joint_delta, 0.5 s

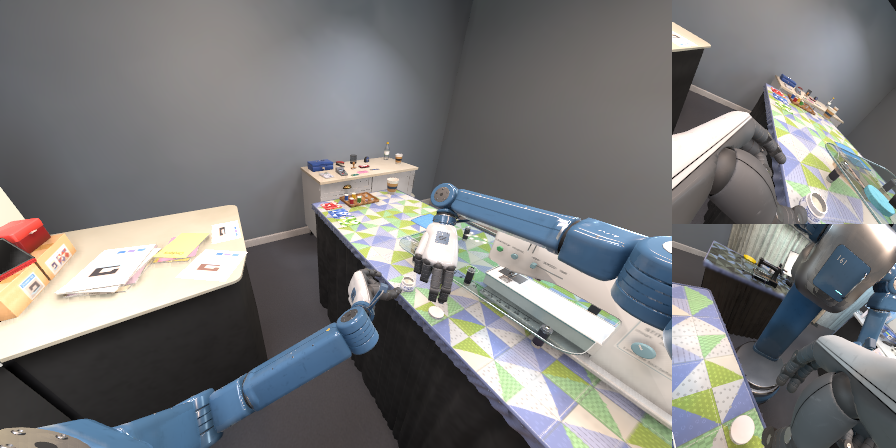R joints 92 18 -97 62 125 -110 -123, 730 -100 129, -5 -3 -100, -99 13 4, 65, tips 21 23 177, 34 109 177, 9 110 177, -14 57 94, -30 56 84. L joints 19 23 -43 121 -26 -70 130, 757 57 78, 75 -55 -37, -60 -80 -1, 47, tips 21 -19 176, 22 -113 178, 9 -62 105, -14 -57 94, -30 -55 85. Torso joints 448. Camera 145 31 638, 83 29 -49, 33 -94 0

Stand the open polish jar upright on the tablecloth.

R499500501500502498503501t500500500i500500500m500500500r500501499l500501500 L500502502501501502500499t500500500i499501500m500500499r500500500l500500500
